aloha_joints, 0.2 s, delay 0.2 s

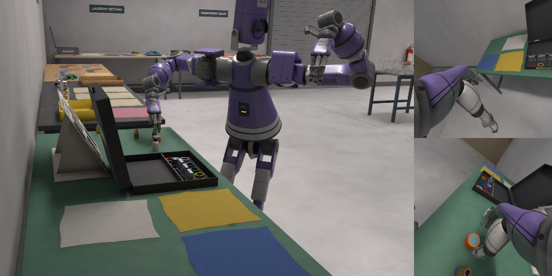R joints 112 131 -108 137 101 -43 -42, 231 -367 72, 0 0 -100, 81 59 0, 58, tips 15 10 124, 24 83 125, 6 84 125, -10 40 66. L joints 40 91 37 121 98 -102 32, 351 364 383, 0 0 -100, -100 0 0, 96, tips 15 12 123, 21 -106 124, 4 -106 125, -13 -107 122. Torso joints 436. Base. Camera 1854 599 556, -88 -38 -27, -41 91 3
[0.691, 1.582, 0.639, 2.112, 1.706, -1.772, 0.560, 1.00, 0.015, 0.012, 0.123, 0.021, -0.106, 0.124, 0.004, -0.106, 0.125, -0.013, -0.107, 0.122, 1.948, 2.287, -1.886, 2.383, 1.764, -0.759, -0.741, 0.61, 0.015, 0.010, 0.124, 0.024, 0.083, 0.125, 0.006, 0.084, 0.125, -0.010, 0.040, 0.066, 0.436, 0.000, 0.000, 0.000]

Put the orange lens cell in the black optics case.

[0.691, 1.582, 0.639, 2.112, 1.706, -1.772, 0.560, 1.00, 0.015, 0.012, 0.123, 0.021, -0.106, 0.124, 0.004, -0.106, 0.125, -0.013, -0.107, 0.122, 1.943, 2.275, -1.910, 2.376, 1.748, -0.737, -0.742, 0.61, 0.015, 0.010, 0.124, 0.024, 0.084, 0.125, 0.006, 0.084, 0.126, -0.010, 0.040, 0.066, 0.436, 0.000, 0.000, 0.000]
